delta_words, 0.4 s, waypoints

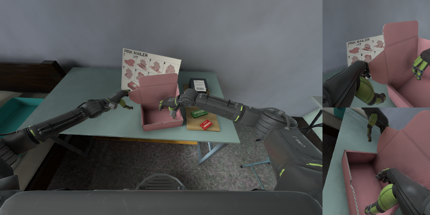R 38 576 397, 0 100 0, -77 0 63, 85, tips 15 -3 125, 21 97 126, 4 97 125, -13 97 122, -27 97 106. L -172 524 442, 53 81 25, -11 36 -93, 60, tips 15 -9 125, 21 -84 125, 4 -84 125, -12 -85 121, -27 -87 110. Base. Head 0 53. Camera 1433, 0 80 60, 100 0 0

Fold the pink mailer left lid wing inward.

R right 1 down 59 near 4 tipaway 0 close 1t500500500m500500500r500500500l500501500 L right 0 open 1t500500500i500500500m500500500r500500500l500500500 B500500500
